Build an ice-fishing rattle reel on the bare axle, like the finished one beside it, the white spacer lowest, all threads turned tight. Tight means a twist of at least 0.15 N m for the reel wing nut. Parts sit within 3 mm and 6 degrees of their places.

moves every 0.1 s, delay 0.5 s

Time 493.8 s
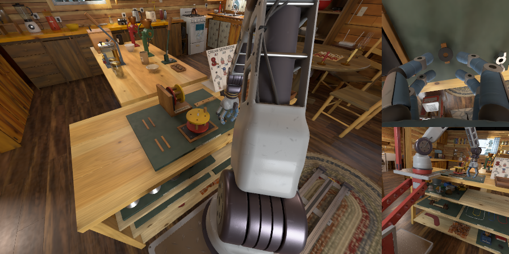C545 R551633399500600500591500541039t518473646i518527646m482527647r482473647e541496341 E466544

Rt500503501i500497501m500497501r500503501
Rt500503501m500497501
Rt500505500i500496500m500496500r500504500
Rt500506500i500495500m500495500r500505500
Rt500501500i500499500m500495500r500505500
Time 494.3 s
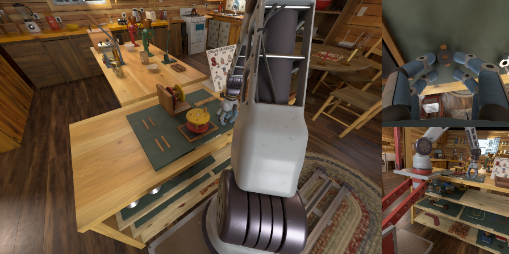C545 R551634399500600500591500541029t518477646i518522646m482521646r482479646e541497341 E466544

Rm500495500r500505500
Rm500495500r500505500
Rm500495500r500505500
Rm500495500r500505500
Rm500495500r500505500
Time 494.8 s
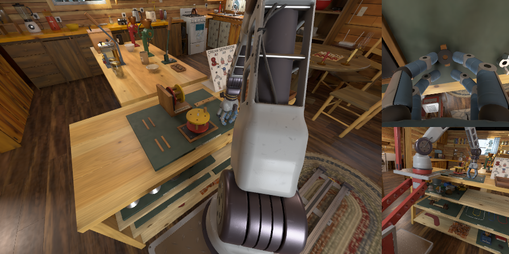C545 R551634399500600500591500541024t518481647i518520647m482516647r482484647e541497341 E466544

Rm500495500r500505500
Rt500503499i500497499m500498499r500502499
Rt500506498i500492497m500495497r500505497
Rt500509497i500488496m500491495r500509495
hold
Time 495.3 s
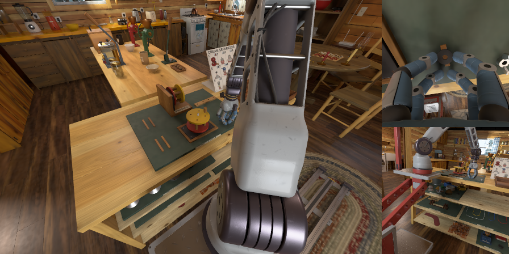C545 R551634399500600500591500541025t518480647i518520647m482509647r482491647e541497341 E466544

hold
R500490500
R500478500500501500500
R498460499500503500500
R494447498500507500500
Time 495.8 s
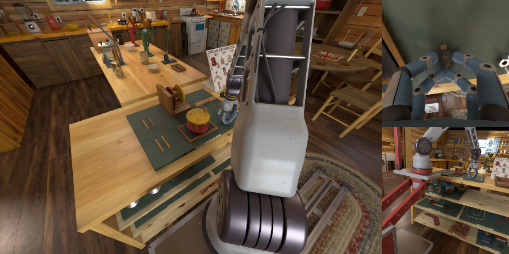C545 R551634399500600500591500541022t518481647i518519646m482506645r482494645e541497341 E466544

R484441493500517500500
R473445488500527500500
R460455483500534501500
R451465480500536501500
R444479477500537501500
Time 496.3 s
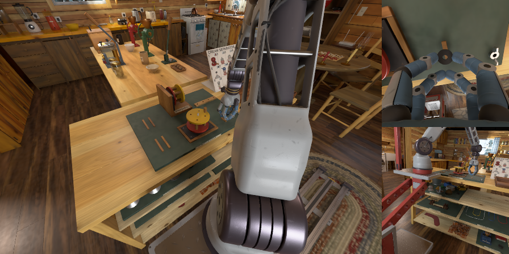C545 R550620398500600500593500536022t518481647i518519646m482506645r482494645e539490333 E466544

R441489475500537501500
R440499475499536501500
R444506476499534501500
R459512483499527501500
R475513489500518501500
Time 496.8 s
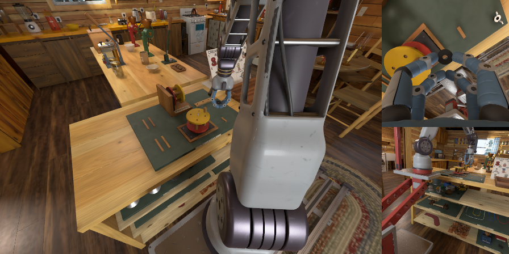C545 R529599390500600501598500482022t518481647i518519646m482506645r482494645e529478315 E466544

R489510496500509501500
hold
hold
hold
hold
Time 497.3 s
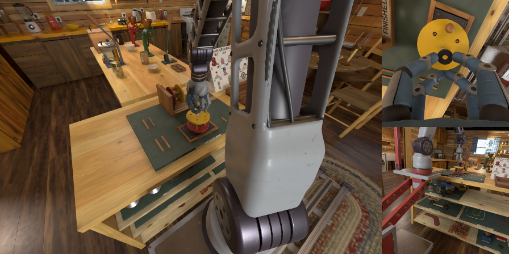C545 R506602380500600500577500436022t518481647i518519646m482506645r482494645e521477310 E466544

hold
R502504503
R504508505
R504511506
R503511504
R502510502
R501508500t500506498i500492498m500494498r500506498
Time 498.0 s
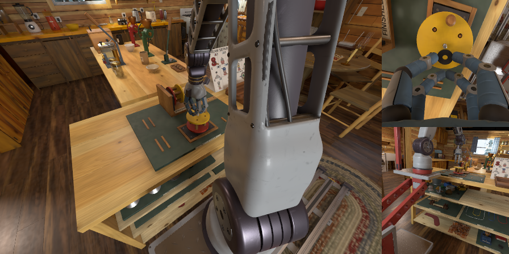C545 R505603380500600500575501434022t518481647i518519646m482506645r482494645e520477311 E466544

R500507500t500502499i500497499m500498499r500502499
R500507500t500499500i500501500m500501500r500499500
R500504500
Rt500499500i500501500m500501500r500499500
Rt500499500m500501500r500499500
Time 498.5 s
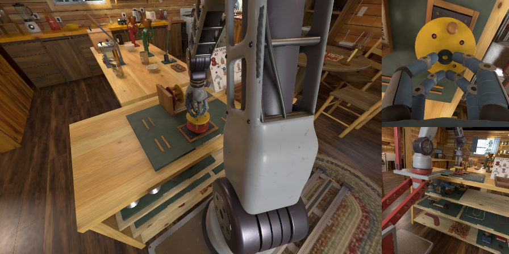C545 R507608382500600500575501434022t518481647i518519646m482506645r482494645e520479315 E466544

Rt500497500i500503500m500503500r500497500
Rt500494500i500506500m500509500r500491500
Rt500491500i500509500m500516501r500484501
Rm500516501r500484501
Rt500497500i500504500m500512501
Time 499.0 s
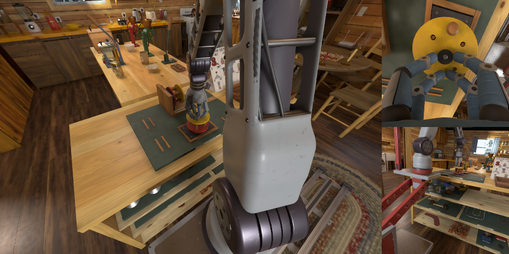C545 R507610382500600500575501434026t518479647i518521647m482508646r482492646e520480317 E466544

Rt500501500i500500499m500506500r500494500
R500496500t500505500i500495500m500495500r500505500
R500488500t500508500i500492500m500494500r500505500
R504478502500499500500t500510500i500490500r500505500
R511470504500497500500t500506500i500493500m500494500r500505500
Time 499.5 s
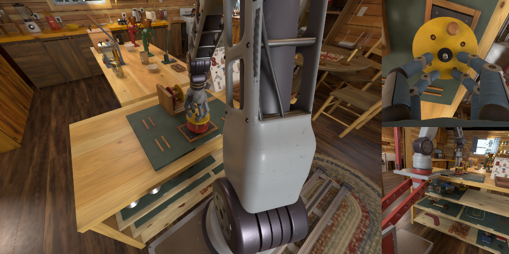C545 R507610382500600500575501434043t518470647i518529647m482523647r482477647e520480317 E466544

R525472509500492500500t500506500i500495500m500495500r500505500
R541482514500483500500t500502499i500499499m500498499r500502499
R553494519500475499500t500506498i500493498m500493498r500507498
R557504520500470499500t500501500i500499500m500499500r500501500
R556510520500468499500m500499500r500501500
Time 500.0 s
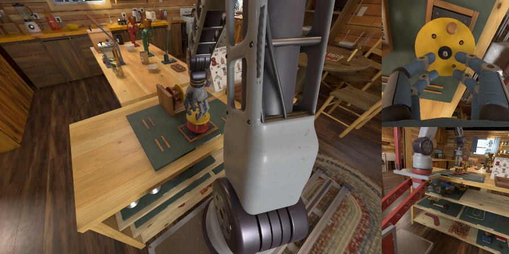C545 R508604382500600501576501435026t518480647i518521647m482521647r482479647e522477312 E466544

R556515520500467499500t500503499i500495498m500495498r500505498
R556517519500467499500t500499500i500500501m500501500r500499500
R555520520500467499500t500499500i500500501m500502501r500499501
R554521519501467499500t500498501
R553523519501466499500
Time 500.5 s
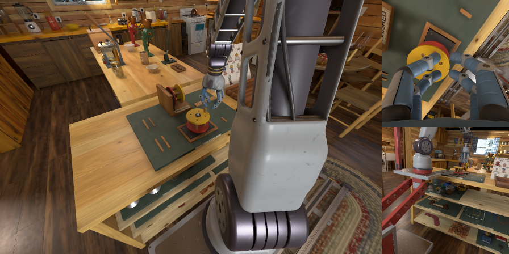C545 R530599390499600500594501467015t518485646i518516646m482515646r482485646e531479316 E466544

R552525518500467499500
R549527517500468499500
R540525514500473499500
R527520509501480499500
R514513505501489499500
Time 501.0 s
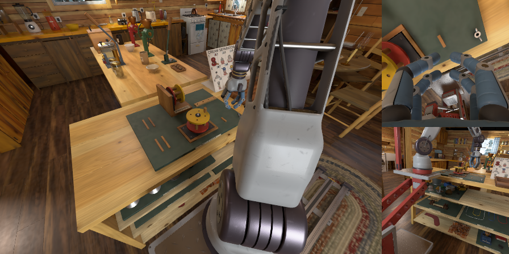C545 R558608400499600500597501523016t518484646i518516647m482515646r482484646e544487329 E466544

R505506502500495500500
R501502501500499500500
hold
hold
hold
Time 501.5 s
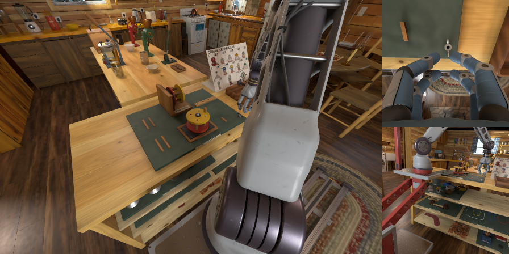C545 R578620406500600500577500564016t518484647i518516647m482516647r482484647e554497338 E466544

hold
R499499500
hold
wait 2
R495505505
R491511510500499500500
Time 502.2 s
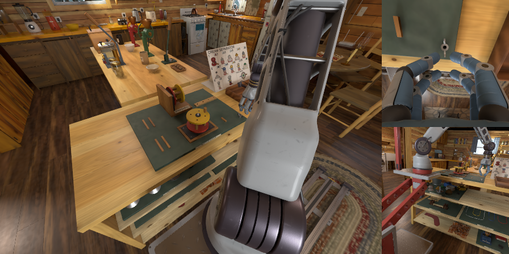C545 R578621407500600500576500565016t518484647i518516647m482516647r482484647e554497338 E466544

R490520511
R494525506t500502500i500498500m500498500r500502500
R496523503t500501500r500501500
R499516501t500505498i500492497m500492497r500508497
R500508500t500501500i500499500m500499500r500501500
Rt500502499i500497499m500497499r500503499
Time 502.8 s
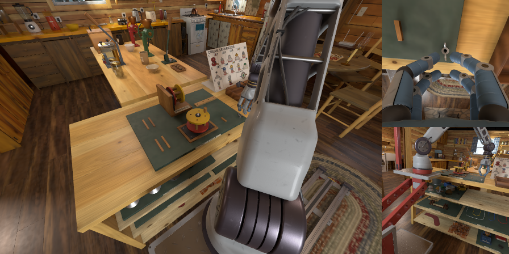C545 R576624409500600500575500566016t518484647i518516647m482516647r482484647e553500342 E466544

Rt500506498i500491497m500492497r500508497
Rt500501501i500499501m500499501r500501501
Rt500502502i500498502m500499502r500501502
Rt500501500i500499500m500498500r500502500
Rt500510496i500486494m500485494r500514494
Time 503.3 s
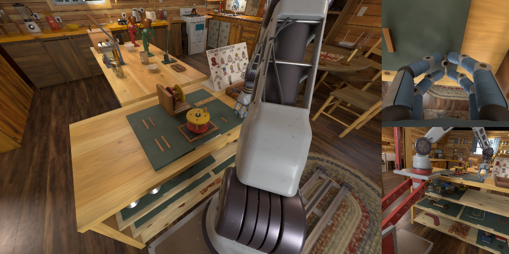C545 R575632410500600500575500566008t518487646i518512646m482511646r482488645e554504345 E466544

Rt500516492i500477488m500477488r500523488
Ri500478488m500478488r500522488
hold
hold
R500491500
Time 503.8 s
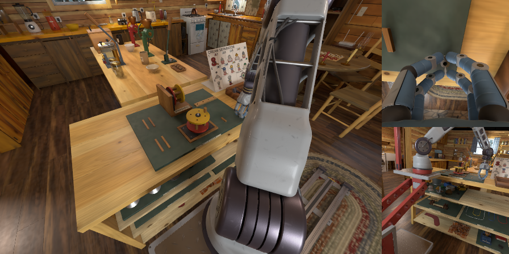C545 R575632410500600500575500566002t518490646i518508646m482509646r482491646e554504345 E466544

R499481500500499500500
R492465498500497500500
R483455494500493500500
R470452488500485500500
R460459484500478500500
R452466481499473500500
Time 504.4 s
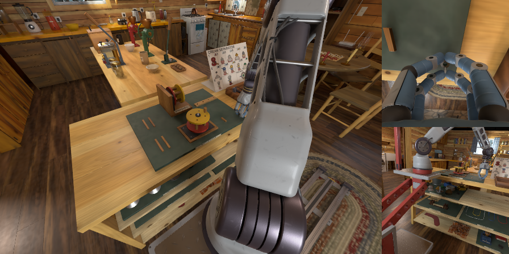C545 R575629410500600500575500566000t518492646i518506645m482507645r482493645e553502344 E466544

R449471480500472500500
R446475479500472500500
R444478478500472500500
R444482478499472500500
R444485477499472500500
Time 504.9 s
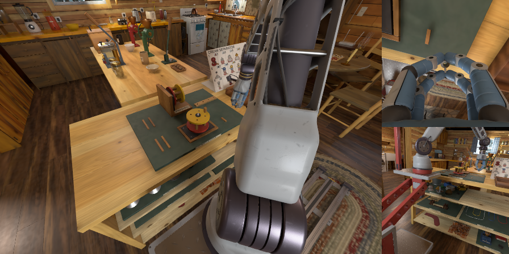C545 R559608404500600501553500585000t518492646i518506645m482507645r482493645e543488330 E466544

R444489478499473500500
R447493479500475500500
R460500485500480500500
R475504490500487500500
R489505496499494501500
